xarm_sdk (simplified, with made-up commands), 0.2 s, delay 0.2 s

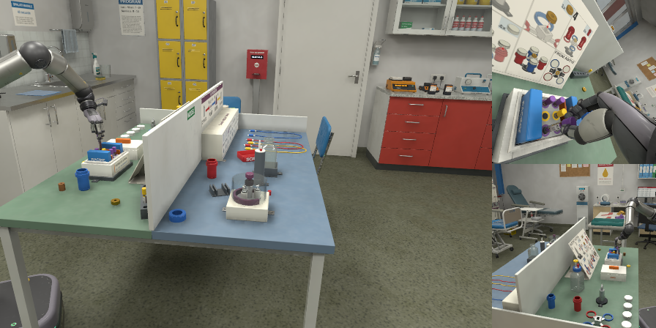R 485 -38 152, 0 -2 -100, 26 -96 2, 8, tips 13 29 104, 20 49 105, 6 50 105, -9 36 47. Base. Camera 471 -1561 560, 39 85 -34, 91 -40 3
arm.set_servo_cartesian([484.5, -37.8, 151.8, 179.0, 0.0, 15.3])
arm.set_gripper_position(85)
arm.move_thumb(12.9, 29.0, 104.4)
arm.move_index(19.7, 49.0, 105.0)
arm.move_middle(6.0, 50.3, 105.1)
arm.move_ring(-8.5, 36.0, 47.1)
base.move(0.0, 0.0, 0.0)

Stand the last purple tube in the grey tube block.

arm.set_servo_cartesian([485.2, -37.7, 138.9, 179.0, 0.1, 15.3])
arm.set_gripper_position(0)
arm.move_thumb(13.2, 45.2, 98.4)
arm.move_index(18.9, 42.4, 103.2)
arm.move_middle(5.1, 40.4, 100.1)
arm.move_ring(-8.5, 36.1, 47.0)
